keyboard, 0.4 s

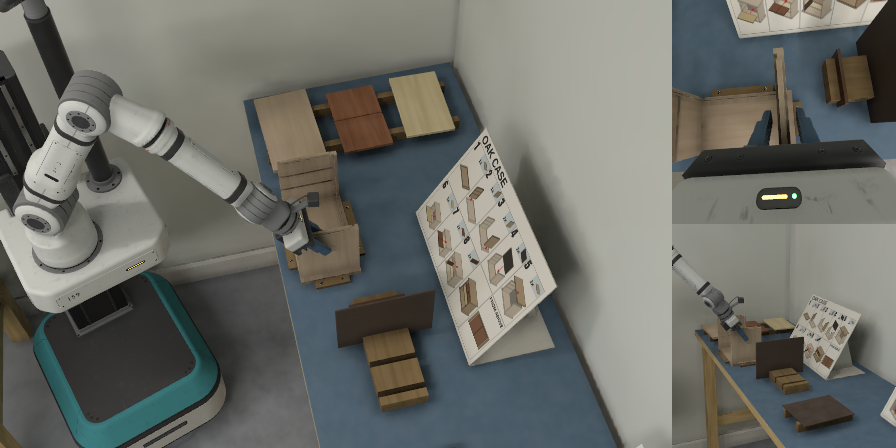R -90 1553 1084, 56 82 12, 22 0 -98, 34. Base. Camera 1680, -3 81 59, 100 4 0

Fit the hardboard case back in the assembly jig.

> r34
